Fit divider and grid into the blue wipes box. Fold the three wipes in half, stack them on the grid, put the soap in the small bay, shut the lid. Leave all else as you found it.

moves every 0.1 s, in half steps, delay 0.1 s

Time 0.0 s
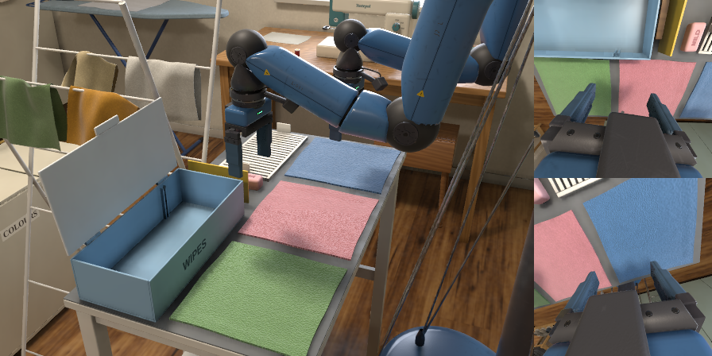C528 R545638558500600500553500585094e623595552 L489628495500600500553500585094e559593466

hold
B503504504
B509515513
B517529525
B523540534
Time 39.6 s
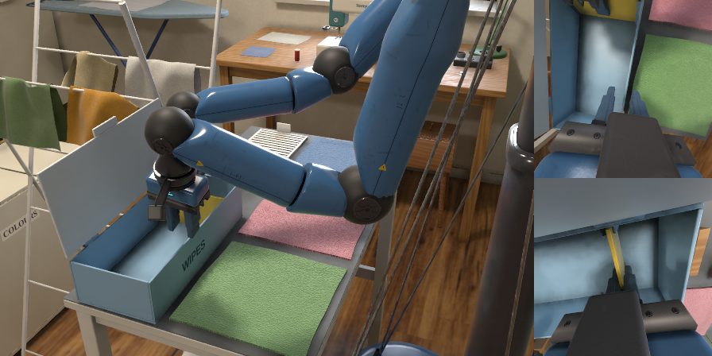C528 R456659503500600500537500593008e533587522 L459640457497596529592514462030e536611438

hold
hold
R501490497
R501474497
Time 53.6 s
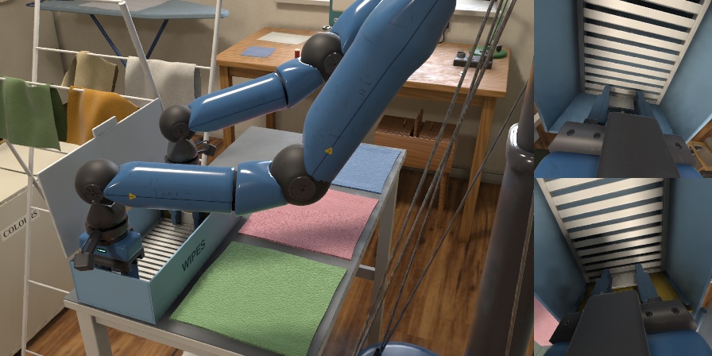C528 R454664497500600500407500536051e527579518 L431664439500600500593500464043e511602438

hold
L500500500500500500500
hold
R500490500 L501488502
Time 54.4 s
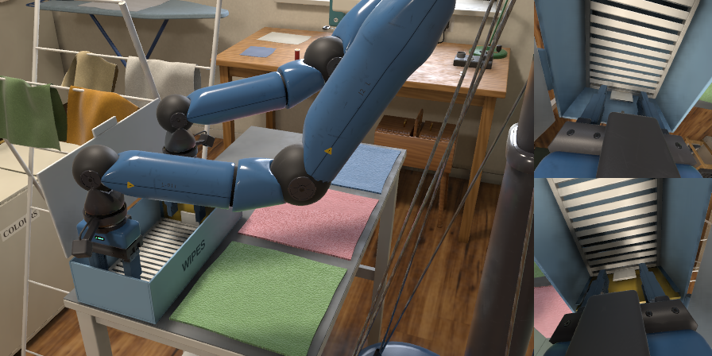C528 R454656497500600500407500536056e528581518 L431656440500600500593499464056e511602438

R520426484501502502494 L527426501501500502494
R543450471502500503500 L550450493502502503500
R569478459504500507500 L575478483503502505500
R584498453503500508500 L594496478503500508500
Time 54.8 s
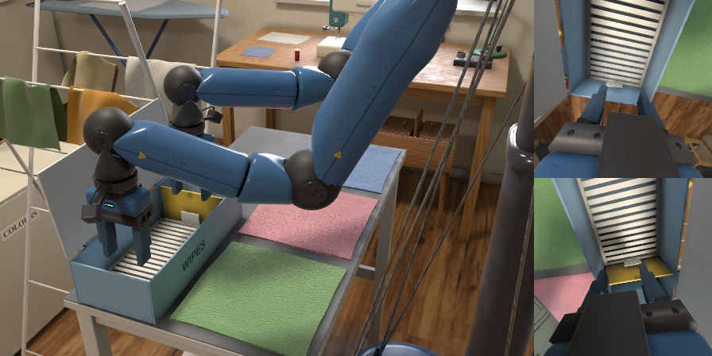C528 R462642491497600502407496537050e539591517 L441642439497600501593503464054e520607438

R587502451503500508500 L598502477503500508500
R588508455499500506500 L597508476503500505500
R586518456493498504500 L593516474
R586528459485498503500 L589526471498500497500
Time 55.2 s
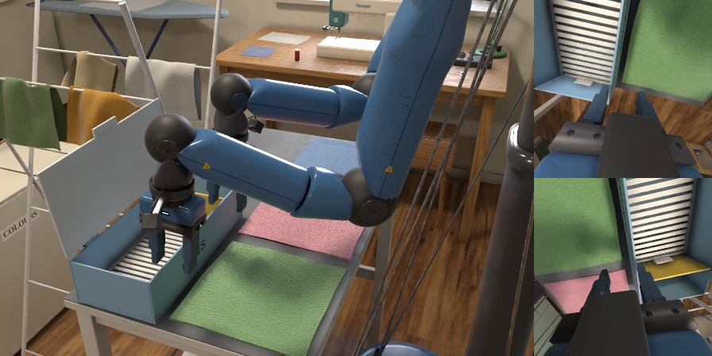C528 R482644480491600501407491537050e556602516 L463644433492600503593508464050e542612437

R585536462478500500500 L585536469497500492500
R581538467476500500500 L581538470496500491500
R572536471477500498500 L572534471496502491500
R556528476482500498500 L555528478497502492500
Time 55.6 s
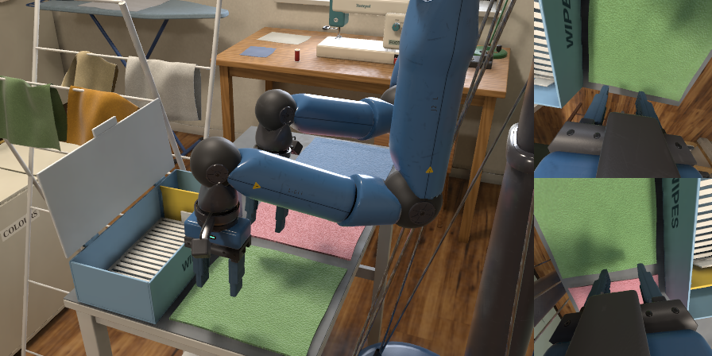C528 R500652472491598484407497538050e572609523 L481651426498600501593502463050e558613438

R536518485487500499500 L536518485
R517510493 L517510493498500497500
R505504497497500499500
L500500500
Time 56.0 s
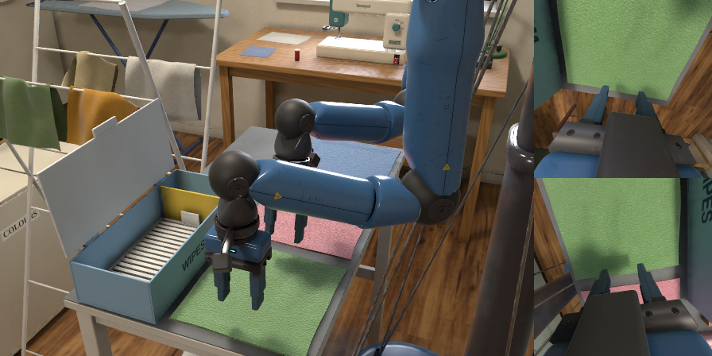C528 R505655470491597478408500538050e577611525 L486654424501600500593499463050e562613439

hold
hold
hold
R502512499498500501500 L499516498
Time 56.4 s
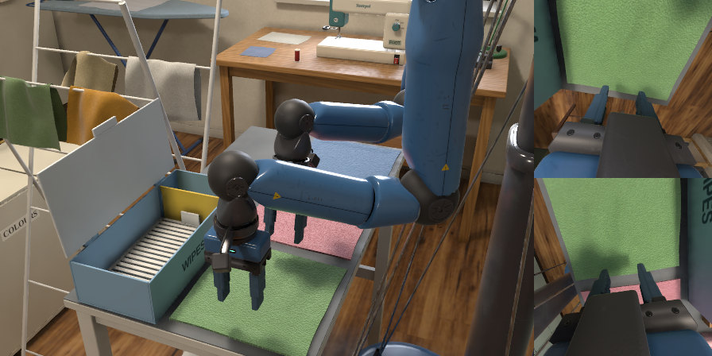C528 R505655470491597478408500538050e577611525 L486654424501600500593499463050e562613439

R501530497497502502500 L498536497501502502500
R501548494494502502500 L501554497501504502500
R503558493492502503500 L501564497501504502500
R503546498 L499552498
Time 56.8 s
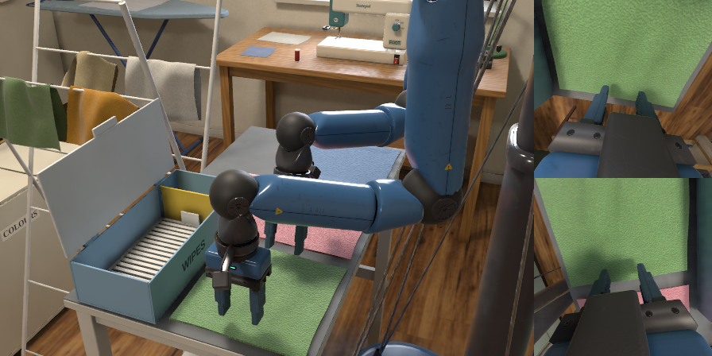C528 R505665469489596474408500539050e579611527 L486665424500600500592500461050e563613440

R500526500 L500528500
R500510500498500501500 L500510500
L500506500
R500506500
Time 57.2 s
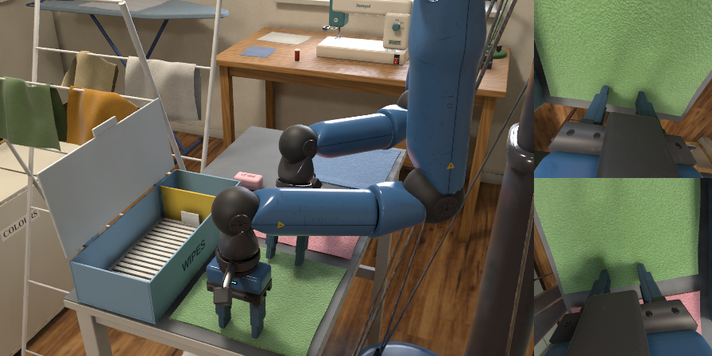C528 R505667469488596473408499539050e579611527 L485668423499600500592501461050e564613440

hold
R500506500502500499490 L500506500500502500490
R501506502502500499490 L499504498500502500490
R501504502500502500490 L499502498500500500490
hold
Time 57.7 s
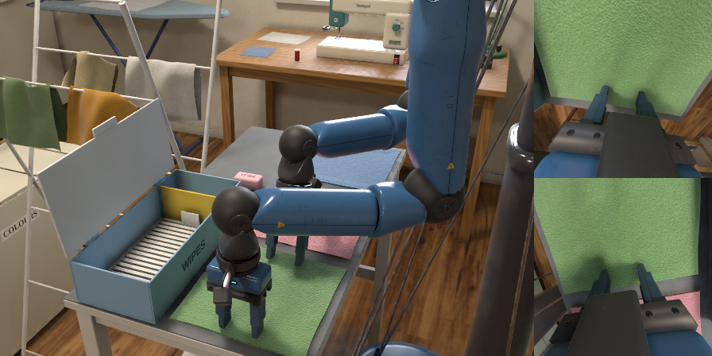C528 R505668469488596473408499539048e580611528 L485668423499600500592501460043e564613440

R499506503501500497490 L499504498500500500490
R499506503501500497490 L499502498500500500490
R501504502502500499490 L499502498500500500490
L497504499500500500490
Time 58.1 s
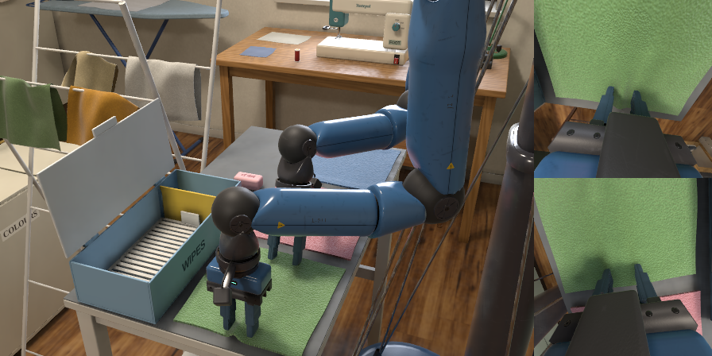C528 R505667469488596473408500540041e579611527 L485668423499600500592501460032e564613440

R501506502 L498502501500500500490
R501506502500500500490
R501504502500500500490 L499504498
R501504502502500499490 L500504500500500500490
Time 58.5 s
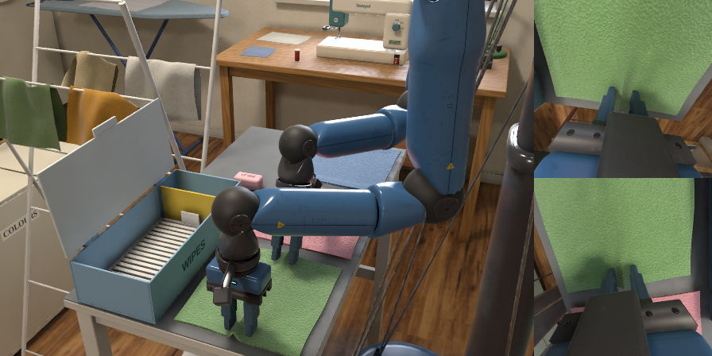C528 R505668469488596473408499540024e580611528 L485668423499600500592501460023e564613440

R501506502501500497490 L500502500499500498490
R501506502501500497490 L500502500500500500493
L498504501500500500493
L500504500
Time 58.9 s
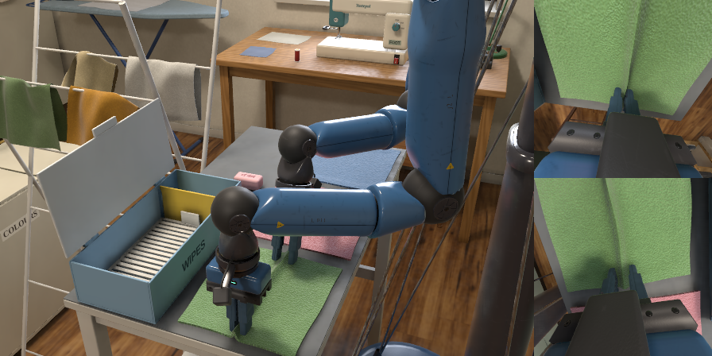C528 R505668469488596473408500540020e579611527 L485668423499600500592501461007e564613440

R502506503500500500493
R501504502500500500493
hold
hold
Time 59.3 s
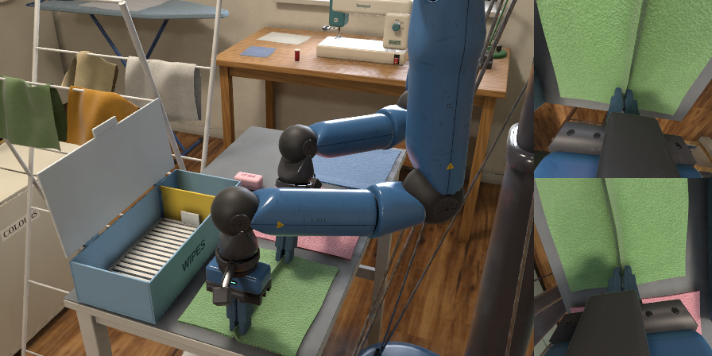C528 R505667469488595473408500539007e580611528 L485668423499600500592500460007e563613440

R501496502503500498500 L498492501501500502500
R499482503505500497500 L497480499502500503500
R493460504507500496500 L494458502503500505500
R491438504510500493500 L491436504504500509500
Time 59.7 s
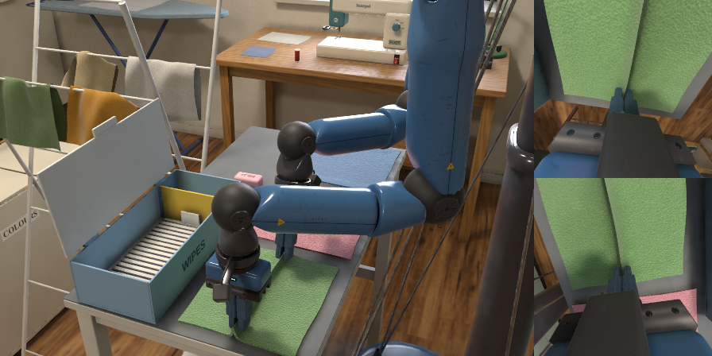C528 R504663470490596476408500539006e578611526 L485664424497600502592503460006e564613440

R489422505512500492500 L489420505503500512500
R487412506513500491500 L487412506506500513500
R481410508516500494500 L483410507507500514500
R475414510514500500500 L475412510506500516500
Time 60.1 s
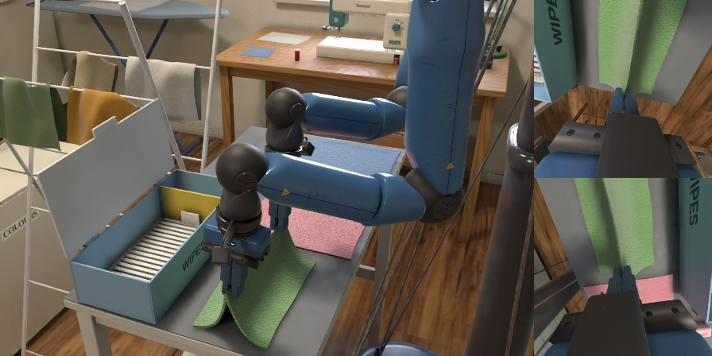C528 R501644471495599485408501540006e569608521 L482645425487599506591514461006e562613440

R462418516514500510500 L464416515508500519500
R450420522515498519500 L453420520509498520500
R442424525515498526500 L446424524510498522500
R435428529514498532500 L439426527511498524500
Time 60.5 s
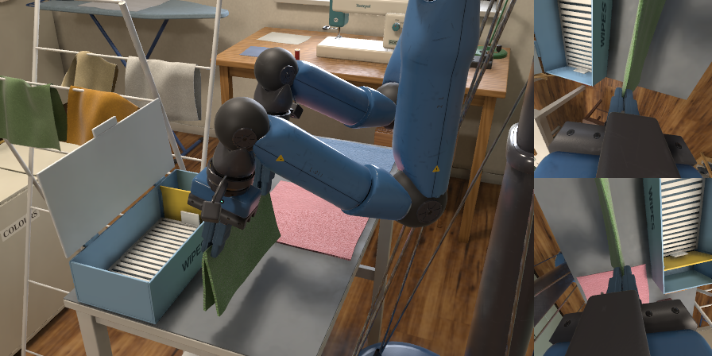C528 R491626475482598496409485538006e562604516 L472626429472595512588531463006e554613438

R427438532517498532500 L431438530509498520500
R420450532522500529500 L425450531507498517500
R420468532523502523500 L422468531504498514500
R426484530519504518495 L425484529504500509500
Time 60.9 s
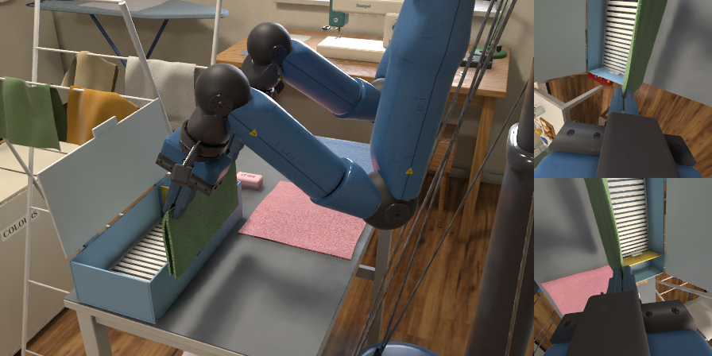C528 R474615482462592510414461534006e556601513 L456615436459590516583544467006e541612436

R447492521513504513500 L447492521504500507500
R470496513509502506500 L470494513
R487498506505502504500 L487496506499500503500
hold
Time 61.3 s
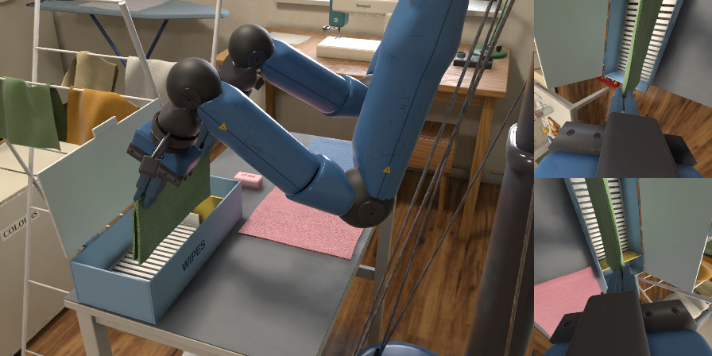C528 R465614486457588518418453532004e552598512 L447614440457588518582547467006e535611436

hold
hold
hold
hold
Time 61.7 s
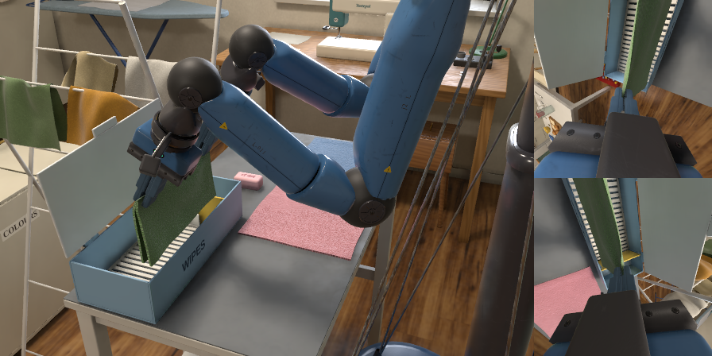C528 R466614486456588518418453533004e552599512 L447614440456588517582547467006e536611436

hold
hold
L502500499
L502500499
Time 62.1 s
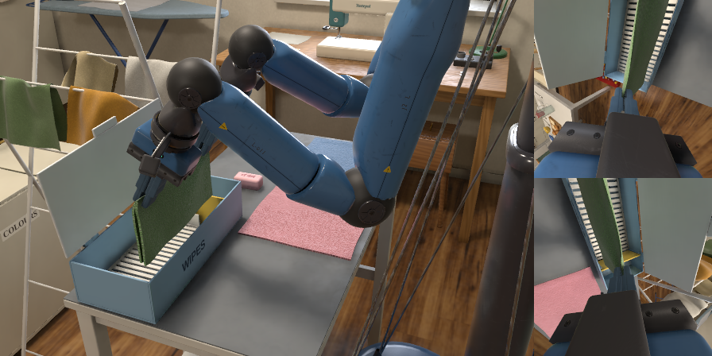C528 R466614486456588518418453533004e552599512 L447614439456588517582547467006e536611436

hold
hold
hold
hold
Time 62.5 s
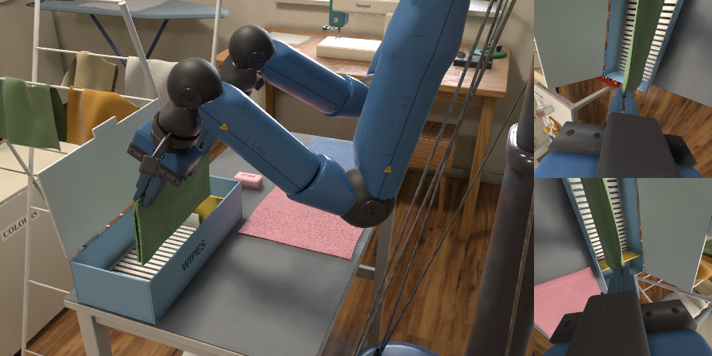C528 R466614486456588518418453533004e552599512 L447614439456588518582547467006e536611436

hold
R503512501500500500500 L502512499
R503530501499500498500 L503530498
R504554499 L504554499499500498500
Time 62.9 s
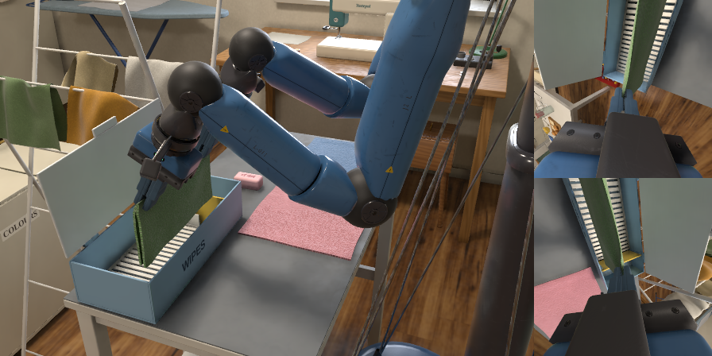C528 R466616486457588517418453533004e553599512 L447616439456588518582547467006e536612436

R506574498499500498500 L504572499498500497500
R503582501498500497500 L500580500497500495500
R493578504497500495500 L492578503498500494500
R475568512497500492500 L473568511497500492500
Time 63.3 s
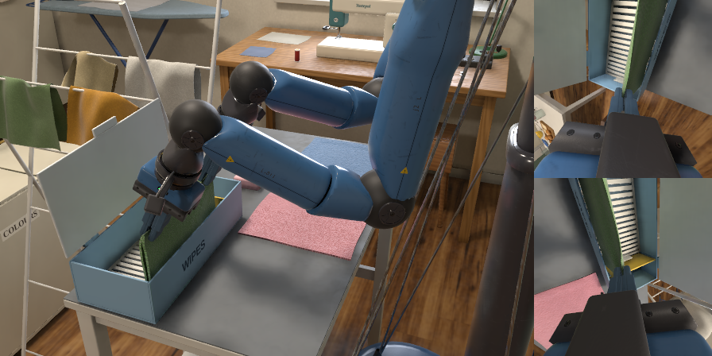C528 R466634486459590516417456534004e557602515 L447634439460590516584543466006e544613437

R456560517496500491500 L456560517496500491500
R448556520495500489500 L446554520496500491500
R447554521495500489500 L446554520496500491500
R447552521496500491500 L448554520496498491500
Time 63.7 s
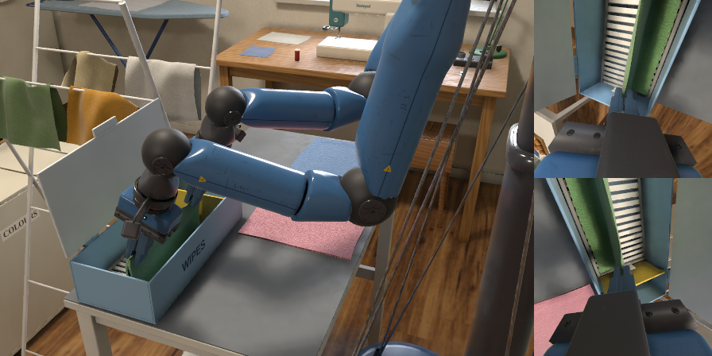C528 R455648490467593513413464535004e548597516 L436648444467593514587536465006e534611437

R448552520497500492500 L453552520496498493500
R456550517497500492500 L458548516496500493500
R462542516497500492500 L464542515497500492500
R472530512497500495500 L473530511
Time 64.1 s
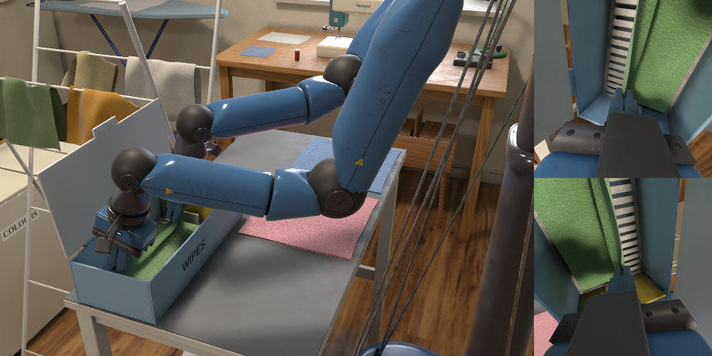C528 R446659494473596511411471536004e535587515 L427659448473596511589529465006e522608439

R483518507498498497512 L483518507499500498510
R491508504 L492508503
R497504502 L496504501
R497502502 L498502501
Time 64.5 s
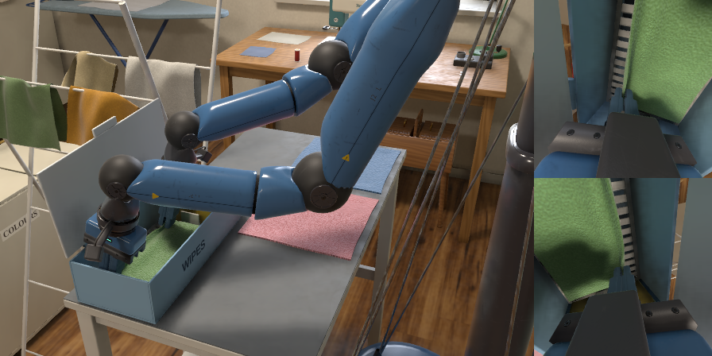C528 R443662495474596510411472535010e530582514 L424662449474596510589528465011e519606439

L497500502
R494498502 L494498502
R494494502 L494496502
R492488503 L495490503
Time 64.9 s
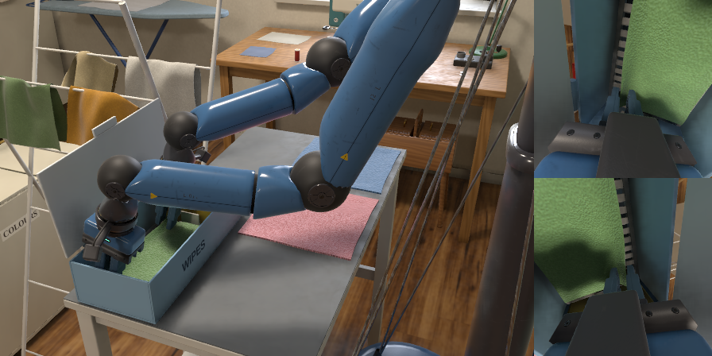C528 R442662496474596510411472535016e529580514 L423662449474596510589528465016e518606439

R492486503 L493484504
R491484504 L491482504
R491486504 L489486502
R492504503496500501500 L492504503
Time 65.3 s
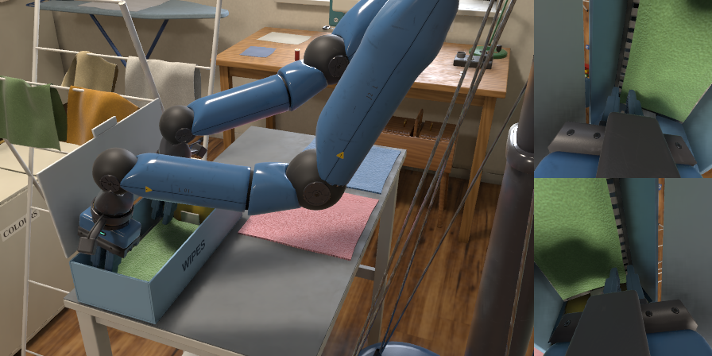C528 R440659496474596510411472535016e528579515 L421659450474596510589528464016e516605440

R495522503494500502500 L494522502
R497524502499500506500 L497524502
R499516498504500507500 L500516500
L502508499
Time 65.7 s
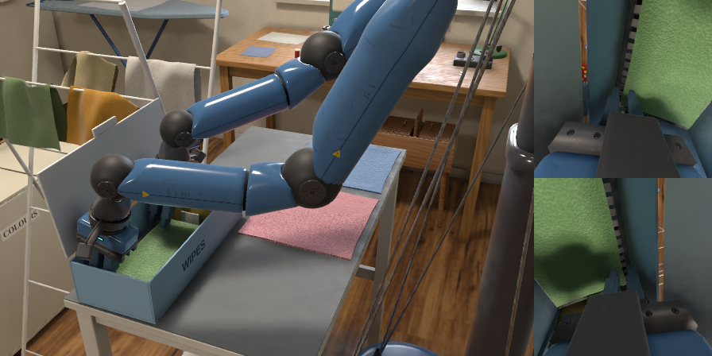C528 R439663497471595509412470536016e526578515 L420663450474596510589528464016e515605440

hold
hold
R501506502
R503504501 L500502500
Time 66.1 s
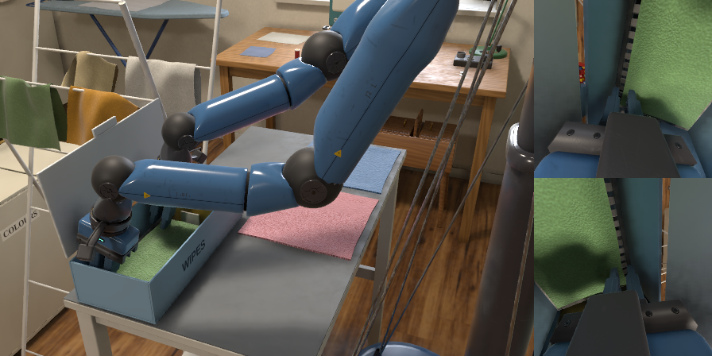C528 R439663497471595510412469535016e527578514 L420663450474596510589528464016e515605440

R503488501501500497500 L502488499
R504468499499500496500 L505468497
R514440496501500494500 L513438494499500498500
R526418492500500493500 L526416492498500497500
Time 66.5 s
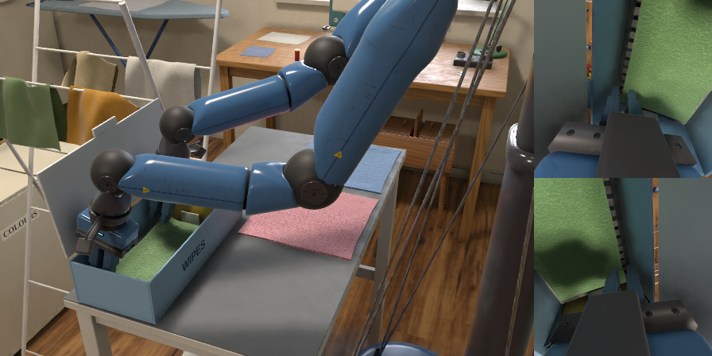C528 R440656496473596510411472535016e530582515 L421656450474596510589527464016e516605440

R541414489497502492500 L542414491499500496500
R556426494497500492534 L556426494498500494534
R574456510498500494500 L574456510497500492500
R589486529498500494500 L588486530497500492500
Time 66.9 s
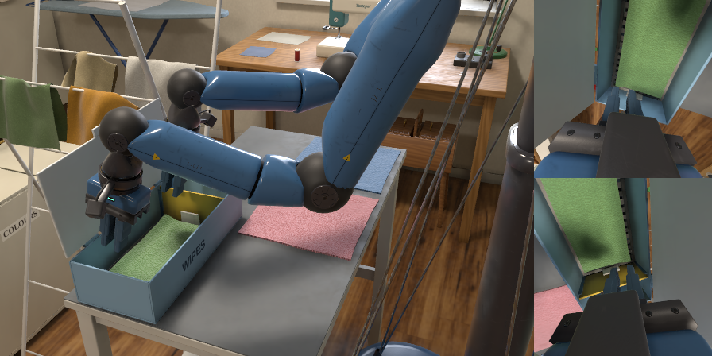C528 R452640496478597508410476536016e540592518 L434640449478597509590524464016e522608440

R596500542498500494500 L594500540498500494500
R598504545498500494500 L599502544498500494500
R598506542498500494500 L599504544498500494500
R600506541500500493500 L598506542498500494500
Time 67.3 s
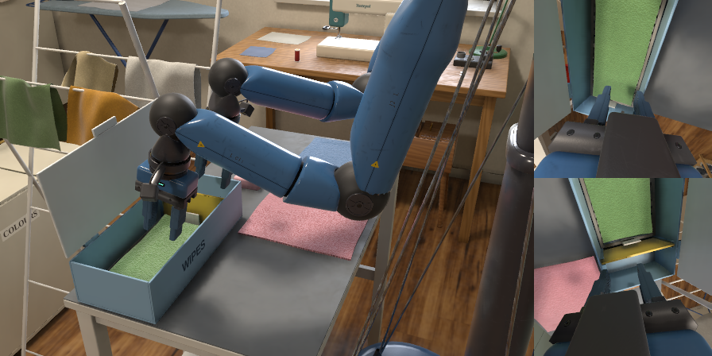C528 R473641505482598506409481536050e557604525 L455641458482598507591519464050e539612440

R597506541499500491500 L597506541498502494500
R594508543497502492500 L596508542497502492500
R593514546497502492500 L593512546497500492500
R593518548497500492500 L590518548497500492500
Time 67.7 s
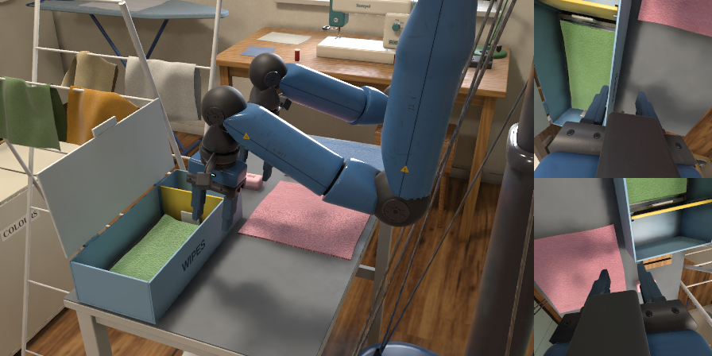C528 R492642513486599505408485537050e570610530 L474642466486599505592515463050e550613439

R591524550499500491500 L588524549499500491500
R590528551498500489500 L588528552498500489500
R587530550496500491500 L586530553498502489500
R584532550496502491500 L583532552498502489500
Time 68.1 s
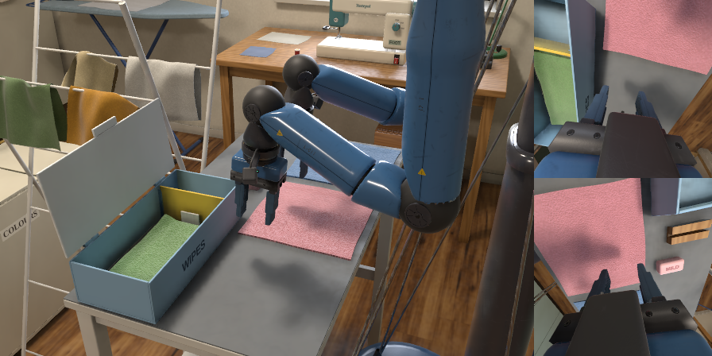C528 R512647524492600502408492537050e589613536 L493647477492600503592508463050e560613434

R577532547498502489500 L577530550498500489500
R567528542499500491500 L568528544499500491500
R549518530498500494500 L549520530498500494500
R529510519 L529512519499500496500
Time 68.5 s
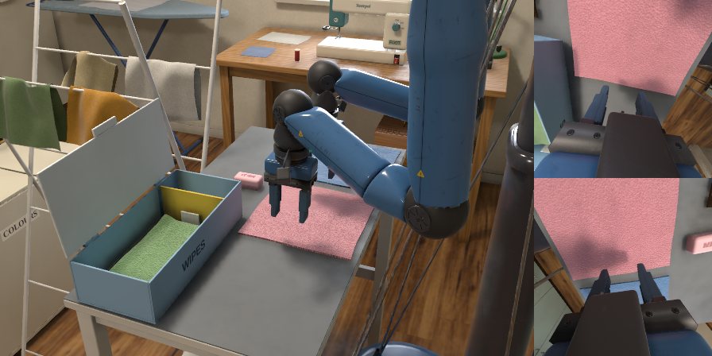C528 R530654534499600500408499538050e608612538 L510654488498600500593501462050e562612428

R513504508 L514506510
hold
hold
hold
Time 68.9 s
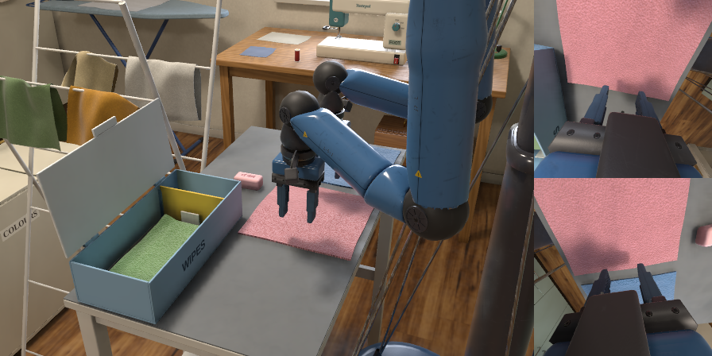C528 R531655535500600500408500538050e610612538 L512655489500600500593500462050e562612428

hold
R500500500
L498500501
hold
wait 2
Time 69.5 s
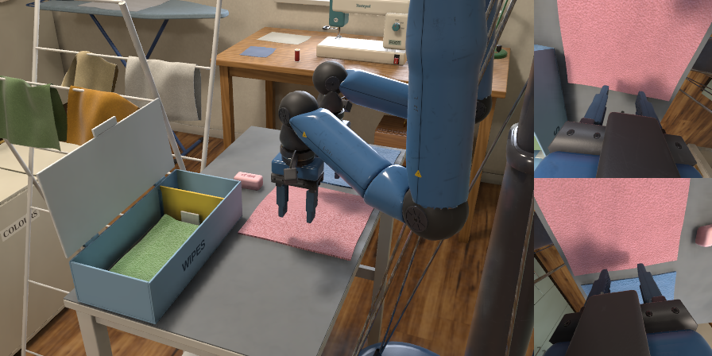C528 R531655535500600500408500538050e610612538 L512655489500600500593500462050e562612428

R502516499 L500514500499502498500
R502534496499502498500 L500532500
R504550495499504498500 L502550499500504500500
R504560495 L502560499500504500500
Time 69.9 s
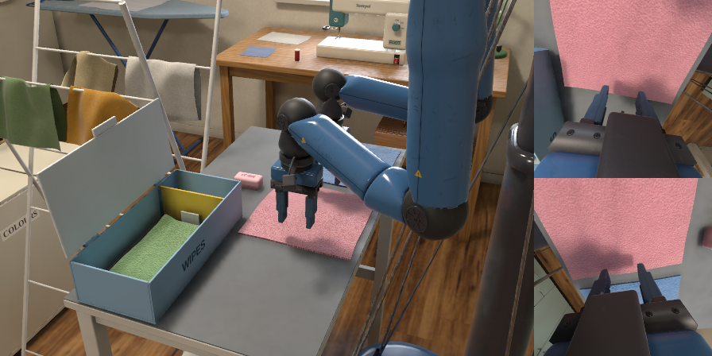C528 R532662534500600499408501540050e611612538 L512661489500600500592500461050e562612428

R505548497 L502548499
R502528499 L502526499
R500512500 L502510499
L500504500
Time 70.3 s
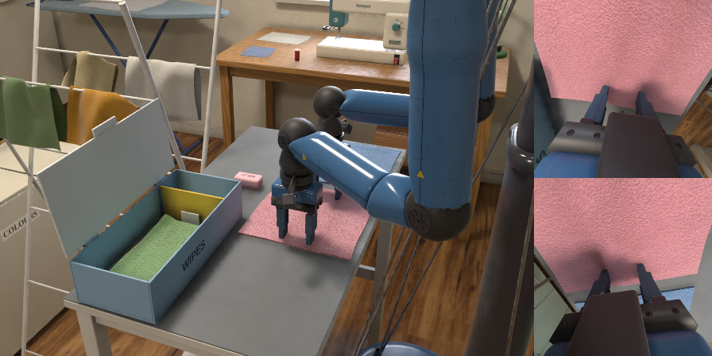C528 R532668534500600500408500540050e612612538 L512668489500600500592500460050e562612427

hold
hold
R501504502500502500490 L500502500500502500490
R501504502500502500490 L499502498500502500490
R501504502499500498490 L499504498500500500490
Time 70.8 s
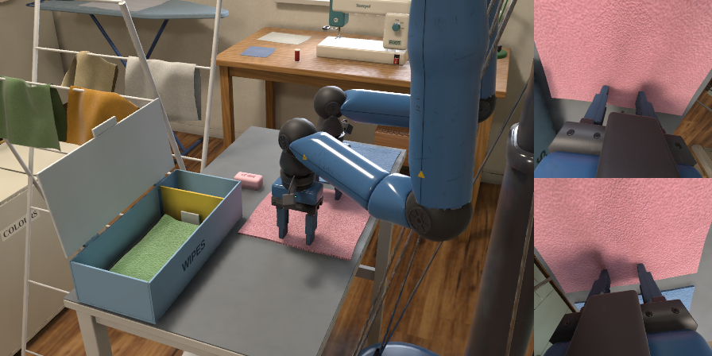C528 R532668534500600500408500540050e612612538 L512668489500600500591500459050e563612427

hold
R501504502502500499490 L501502497499500498490
R501504502502500499490 L501502497499500498490
R501504502500500500490 L499504498500500500490
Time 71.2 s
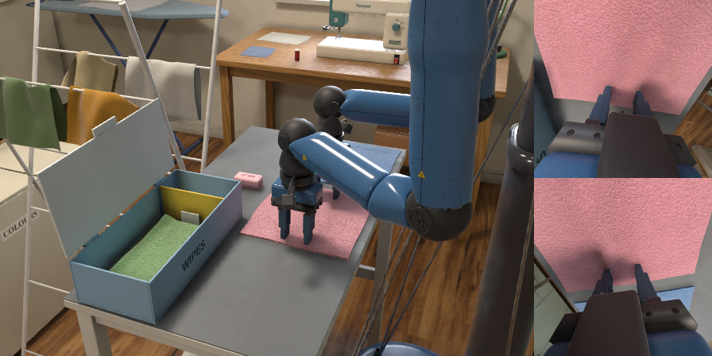C528 R532668534500600500408500540035e612612538 L512668489500600500591500459032e563612427

R501504502500500500490 L500502500500500500490
R503504501499500498490 L502502499499500498490
R503504501499500498490 L501504497499500498490
R501504502502500499490 L499502498498500501490
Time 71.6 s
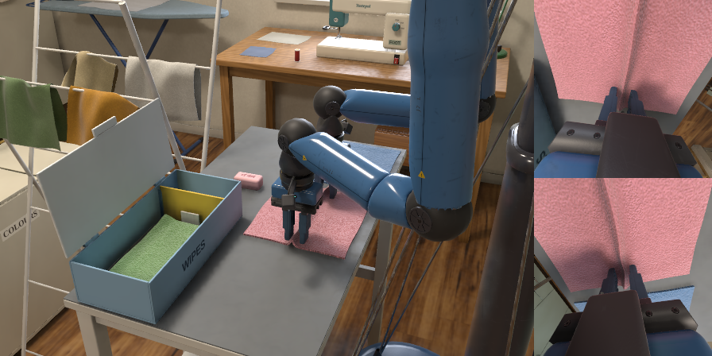C528 R532668534500600499408500540018e612612538 L512668489501600500591499459015e563612427

R501504502502500499491 L500502500498500501493
R503504501500500500492 L502504499500500500493
R503504501499500498495
hold
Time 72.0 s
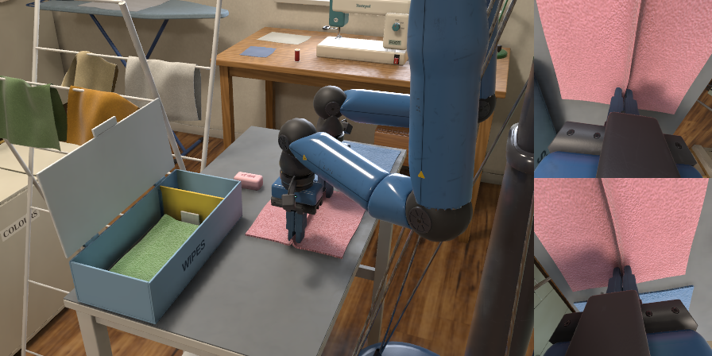C528 R532668534500600500408500540005e612612538 L512668489500600500591500459006e563612427

hold
R501494502501500502500 L499492498
R498480501 L497480499501498502500
R495458503501500504500 L494458502503498505490
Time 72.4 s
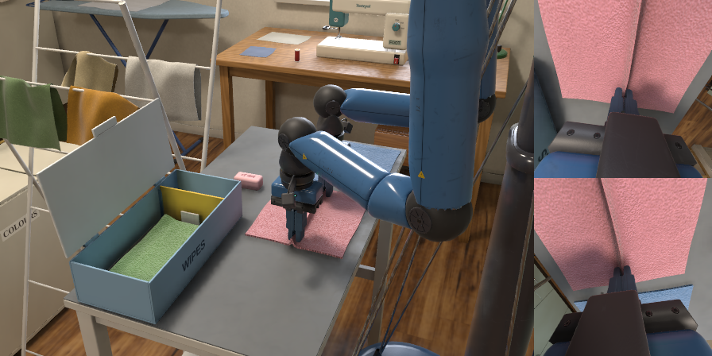C528 R532667534499600500408500540005e612612538 L512666489499600501591501460006e563612427

R491436504503500508500 L491436504504500507500
R489420505504500509500 L489420505506500508500
R486412504505500511500 L486412504507500510500
R481414501503500512500 L481414501507500510500
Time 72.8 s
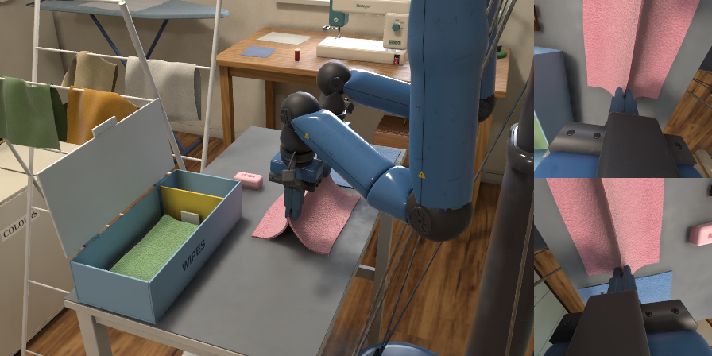C528 R529650535492600502409492540005e611612538 L509650490493600505591508460005e562612427

R473420489503500512500 L474420491507500510500
R460434469506500513500 L462434468506500513500
R447446449506500513500 L447446446506500516500
R436456434506498516500 L438456433504498517500
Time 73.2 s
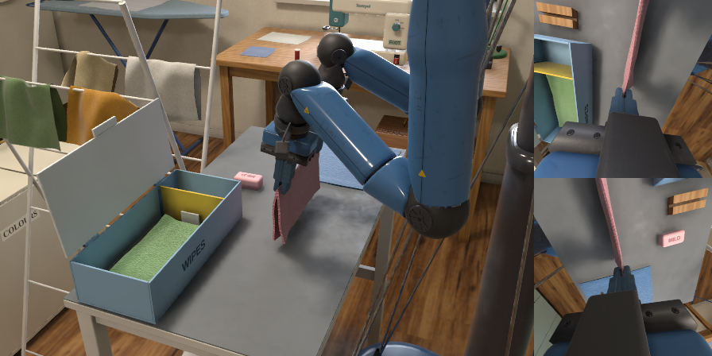C528 R521634529482598506410481539005e601613538 L501634483484598511590519460005e563612429

R431462426507498517500 L433462425505498518500
R429464423507498517500 L431464423505498518500
R430462424507498517500 L431464423502496518500
R430462424506498513500 L431462423501496516500
